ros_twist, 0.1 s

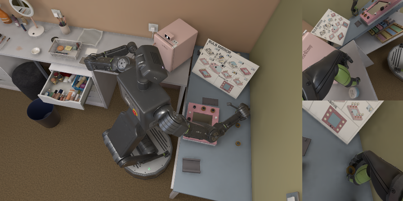R 644 -294 15, 2 1 -100, 94 35 3, 27, tips 15 25 124, 23 67 125, 6 67 125, -10 40 64, -21 39 58. L 254 340 137, -1 0 -100, -78 63 0, 37, tips 15 -12 124, 15 -82 125, 6 -44 74, -9 -41 66, -21 -39 60. Base. Camera -281 -530 1441, 27 41 -87, 84 -55 0

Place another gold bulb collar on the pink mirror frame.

right_twist: {linear: {x: 0.002, y: -0.004, z: 0.009}, angular: {x: 0.00, y: 0.00, z: 0.00}}
right_gripper: {position: 0.012}
right_thumb: {thumb_x: 0.002, thumb_y: 0.009, thumb_z: -0.004}
right_index: {index_x: 0.000, index_y: 0.000, index_z: 0.000}
right_middle: {middle_x: 0.000, middle_y: -0.012, middle_z: -0.008}
right_ring: {ring_x: 0.000, ring_y: 0.000, ring_z: -0.012}
right_little: {little_x: 0.000, little_y: 0.000, little_z: 0.000}
left_twist: {linear: {x: 0.000, y: 0.000, z: 0.000}, angular: {x: 0.00, y: 0.00, z: 0.00}}
left_gripper: {position: 0.036}
left_thumb: {thumb_x: 0.000, thumb_y: 0.000, thumb_z: 0.000}
left_index: {index_x: 0.000, index_y: 0.000, index_z: 0.000}
left_middle: {middle_x: 0.000, middle_y: 0.000, middle_z: 0.000}
left_ring: {ring_x: 0.000, ring_y: 0.000, ring_z: 0.000}
left_little: {little_x: 0.000, little_y: 0.000, little_z: 0.000}
cmd_vel: {linear: {x: 0.000, y: 0.000}, angular: {z: 0.00}}
